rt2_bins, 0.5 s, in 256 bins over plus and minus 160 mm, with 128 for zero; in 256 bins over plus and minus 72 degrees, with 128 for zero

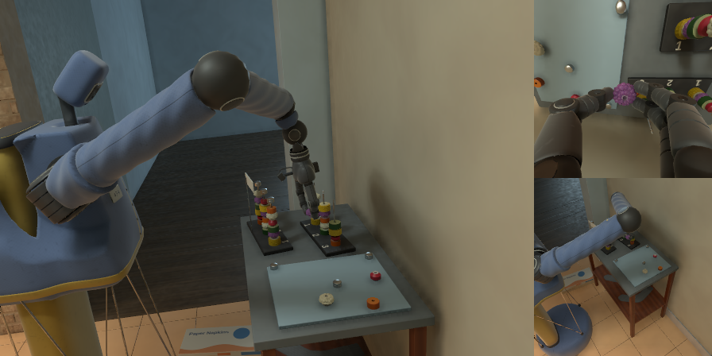R 761 -63 189, 14 0 -99, -8 100 -1, 30, tips 0 -26 176, 15 26 178, -15 26 178. Base. Camera 556 -1370 736, 5 95 -31, 99 -8 -9

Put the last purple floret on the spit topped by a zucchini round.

0 184 177 162 128 128 134 230 128 128 128 128 128 128 128 128 128 128 128 128
